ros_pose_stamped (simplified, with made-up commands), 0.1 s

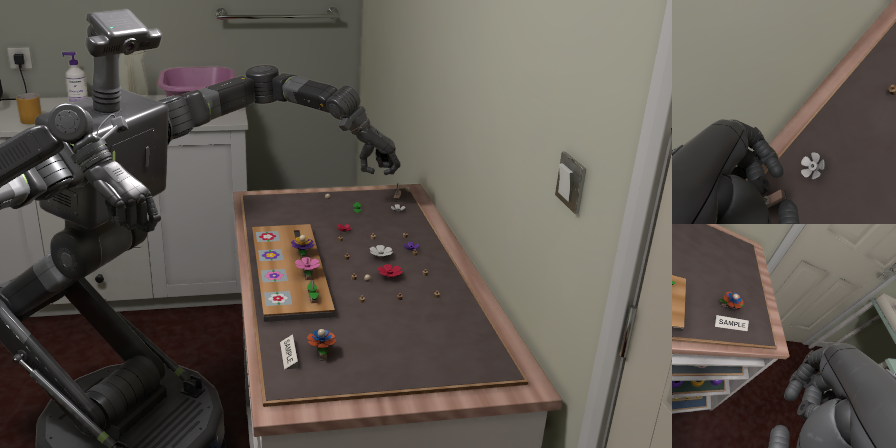R 399 -341 261, 0 0 -100, 100 0 0, 14, tips 17 27 106, 18 67 108, 6 43 74, -10 40 66, -21 39 60. L 533 488 109, 0 1 -100, -95 -32 0, 12, tips 17 -28 106, 17 -66 107, 7 -44 74, -10 -40 66, -21 -39 59. Base. Camera 1296 -1310 893, -40 81 -43, 89 45 2
right_pose: {position: {x: 0.3995, y: -0.3407, z: 0.2607}, orientation: {x: -0.707, y: -0.707, z: -0.002, w: 0.001}}
right_gripper: {position: 0.0138}
right_thumb: {thumb_x: 0.0169, thumb_y: 0.0266, thumb_z: 0.1059}
right_index: {index_x: 0.0176, index_y: 0.0672, index_z: 0.1077}
right_middle: {middle_x: 0.0057, middle_y: 0.0434, middle_z: 0.0743}
right_ring: {ring_x: -0.0097, ring_y: 0.0405, ring_z: 0.0655}
right_little: {little_x: -0.0214, little_y: 0.0387, little_z: 0.0595}
left_pose: {position: {x: 0.5329, y: 0.4877, z: 0.1086}, orientation: {x: -0.813, y: 0.583, z: 0.002, w: 0.004}}
left_gripper: {position: 0.0124}
left_thumb: {thumb_x: 0.0170, thumb_y: -0.0276, thumb_z: 0.1062}
left_index: {index_x: 0.0174, index_y: -0.0663, index_z: 0.1074}
left_middle: {middle_x: 0.0065, middle_y: -0.0436, middle_z: 0.0743}
left_ring: {ring_x: -0.0098, ring_y: -0.0401, ring_z: 0.0660}
left_little: {little_x: -0.0213, little_y: -0.0392, little_z: 0.0595}
base: {forward: 0.0000, left: 0.0000, turn_left: 0.000}

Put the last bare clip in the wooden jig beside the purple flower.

right_pose: {position: {x: 0.3995, y: -0.3405, z: 0.2607}, orientation: {x: -0.707, y: -0.707, z: -0.002, w: 0.002}}
right_gripper: {position: 0.0136}
right_middle: {middle_x: 0.0057, middle_y: 0.0435, middle_z: 0.0745}
right_ring: {ring_x: -0.0098, ring_y: 0.0405, ring_z: 0.0657}
right_little: {little_x: -0.0212, little_y: 0.0388, little_z: 0.0601}
left_pose: {position: {x: 0.5392, y: 0.5378, z: 0.0995}, orientation: {x: -0.797, y: 0.604, z: 0.002, w: 0.004}}
left_gripper: {position: 0.0126}
left_thumb: {thumb_x: 0.0169, thumb_y: -0.0276, thumb_z: 0.1063}
left_index: {index_x: 0.0174, index_y: -0.0663, index_z: 0.1073}
left_middle: {middle_x: 0.0065, middle_y: -0.0437, middle_z: 0.0745}
left_ring: {ring_x: -0.0099, ring_y: -0.0402, ring_z: 0.0661}
left_little: {little_x: -0.0211, little_y: -0.0391, little_z: 0.0593}
base: {forward: 0.0001, left: -0.0001, turn_left: 0.000}
